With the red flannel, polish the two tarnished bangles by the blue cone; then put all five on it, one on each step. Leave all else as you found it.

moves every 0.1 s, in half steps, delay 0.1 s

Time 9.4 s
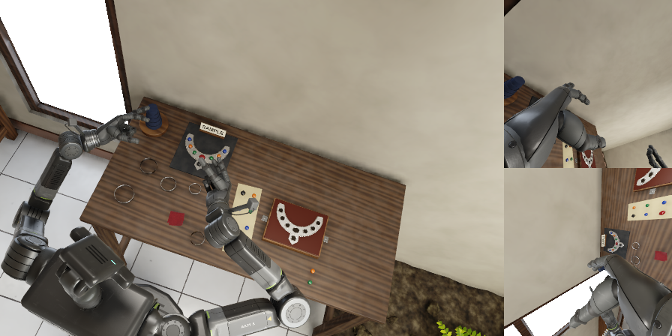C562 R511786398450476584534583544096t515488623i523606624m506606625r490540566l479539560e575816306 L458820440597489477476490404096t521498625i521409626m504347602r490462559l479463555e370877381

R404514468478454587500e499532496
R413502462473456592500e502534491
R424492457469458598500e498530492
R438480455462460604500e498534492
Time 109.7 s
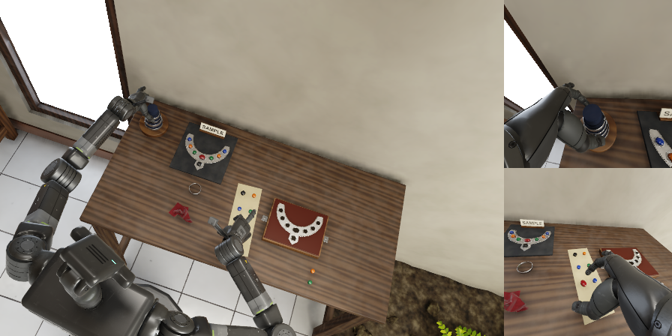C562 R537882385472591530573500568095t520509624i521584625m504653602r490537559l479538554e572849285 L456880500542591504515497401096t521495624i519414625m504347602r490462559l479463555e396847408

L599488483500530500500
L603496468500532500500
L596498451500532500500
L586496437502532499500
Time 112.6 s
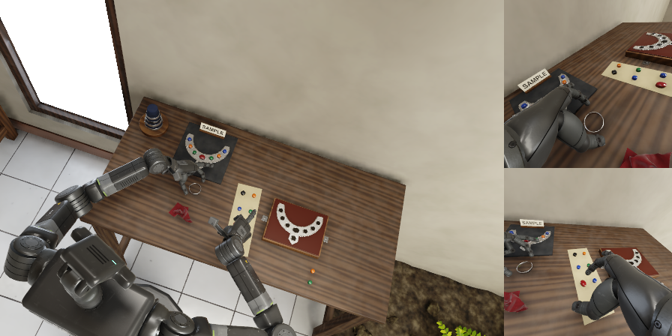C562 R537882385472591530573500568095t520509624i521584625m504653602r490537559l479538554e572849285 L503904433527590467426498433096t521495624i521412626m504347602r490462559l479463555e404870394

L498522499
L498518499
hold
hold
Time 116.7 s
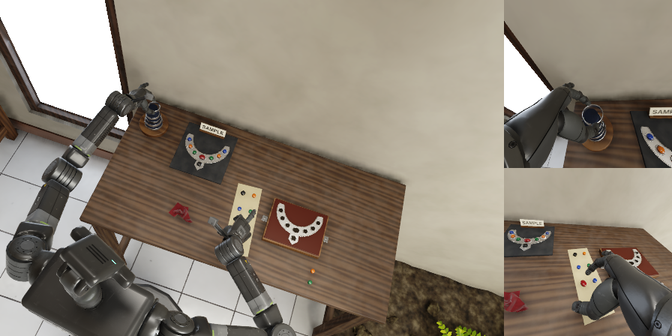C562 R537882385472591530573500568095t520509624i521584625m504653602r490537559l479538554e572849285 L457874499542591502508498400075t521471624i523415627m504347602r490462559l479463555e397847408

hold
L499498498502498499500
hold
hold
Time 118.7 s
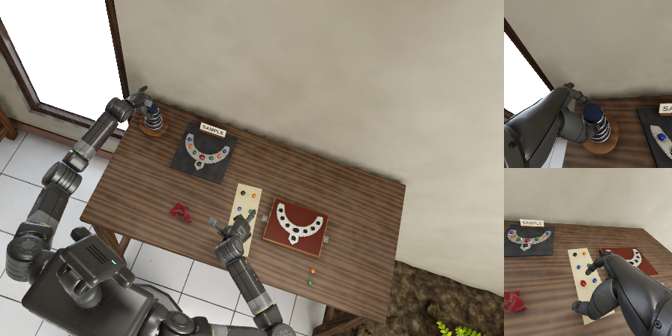C562 R537882385472591530573500568095t520509624i521584625m504653602r490537559l479538554e572849285 L455883500541591505508502400076t521471624i522415627m504347602r490462559l479463555e396851406

Lt506526499i495493497
Lt501514499i499499498
Lt498502500i502505501
Lt496496501i503506502
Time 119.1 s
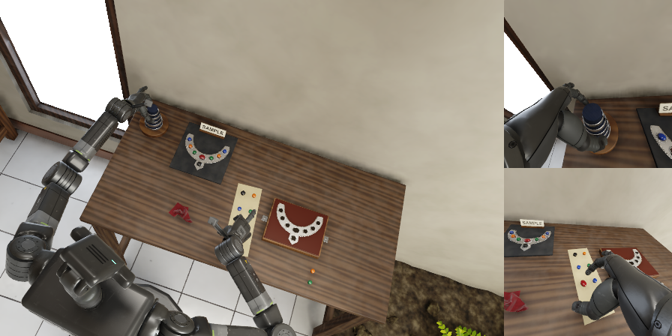C562 R537882385472591530573500568095t520509624i521584625m504653602r490537559l479538554e572849285 L455883500541591505508502400096t524497624i518411624m504347602r490462559l479463555e396851406

Lt497495501
hold
Li500503500
Lt500499500i501504499
Li501504499
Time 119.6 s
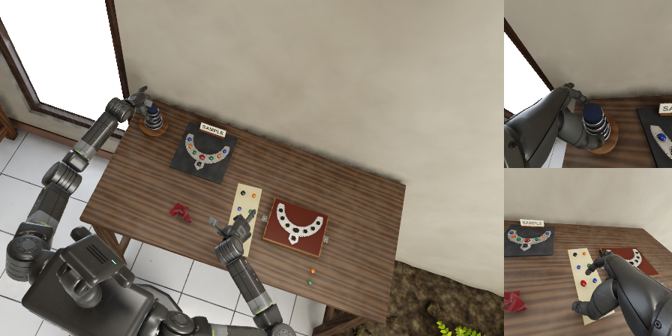C562 R537882385472591530573500568095t520509624i521584625m504653602r490537559l479538554e572849285 L455883500541591505508502400096t521492625i521416625m504347602r490462559l479463555e396851406

Li501504499
Li500504500
L499494496i499504501
L495476497i498503501
L490456492i498503501
L476440473
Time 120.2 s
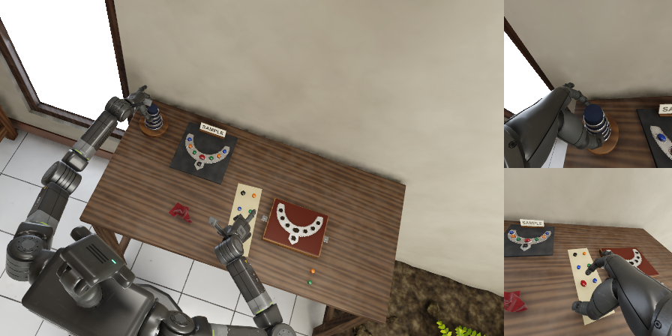C562 R537882385472591530573500568095t520509624i521584625m504653602r490537559l479538554e572849285 L455880500541591505508502400094t521491625i520417626m504347602r490462559l479463555e396851406

L465440449i501500500e434510493
L461458419499502498500i501498500
L467480395
L472494383498502499500
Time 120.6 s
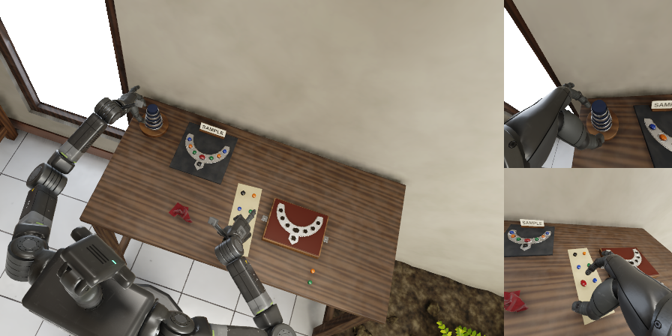C562 R537882385472591530573500568095t520509624i521584625m504653602r490537559l479538554e572849285 L449870488542591505508502400094t521491625i521417626m504347602r490462559l479463555e384853405

L474496383496502499500i500499499
L475496380
L475496380498504501500
L476496388498504501500e436508462
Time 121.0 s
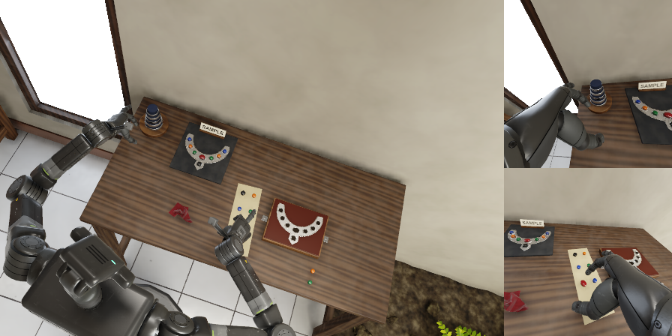C562 R537882385472591530573500568095t520509624i521584625m504653602r490537559l479538554e572849285 L444870464542591504507501400095t521491625i521416625m504347602r490462559l479463555e369860396

L477498401
L483498422
L489500445498502499500
L494498471
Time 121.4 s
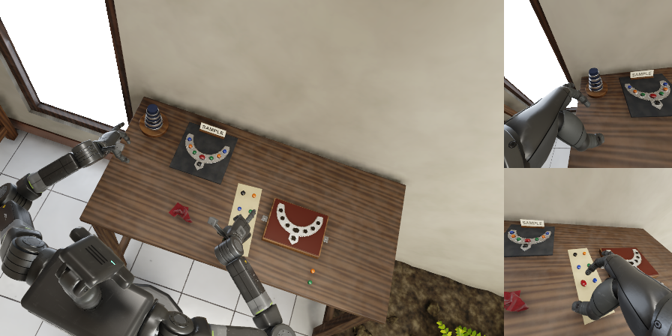C562 R537882385472591530573500568095t520509624i521584625m504653602r490537559l479538554e572849285 L440869446542591503506501400095t521491625i521416625m504347602r490462559l479463555e358862389

hold
hold
hold
hold
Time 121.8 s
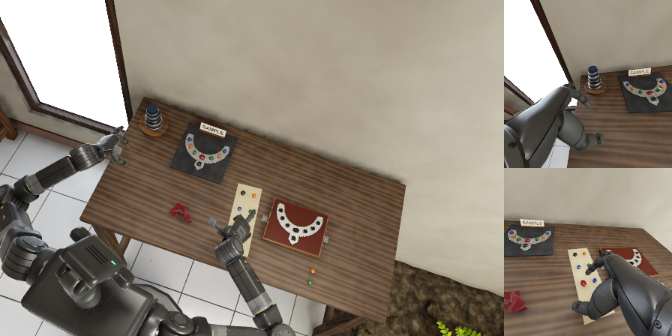C562 R537882385472591530573500568095t520509624i521584625m504653602r490537559l479538554e572849285 L440869444543590502505500400095t521491625i521416625m504347602r490462559l479463555e356862388

hold
hold
hold
hold
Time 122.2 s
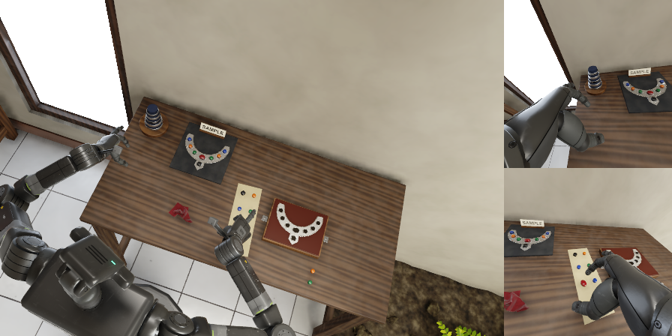C562 R537882385472591530573500568095t520509624i521584625m504653602r490537559l479538554e572849285 L440869444543590502505500400095t521491625i521416625m504347602r490462559l479463555e356862388

hold
hold
hold
hold
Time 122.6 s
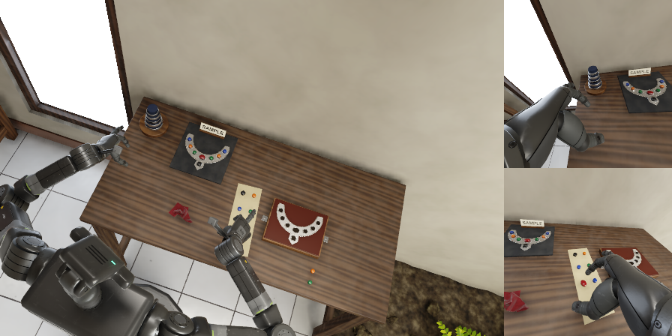C562 R537882385472591530573500568095t520509624i521584625m504653602r490537559l479538554e572849285 L440869444543590502505500400095t521491625i521416625m504347602r490462559l479463555e356862388

done
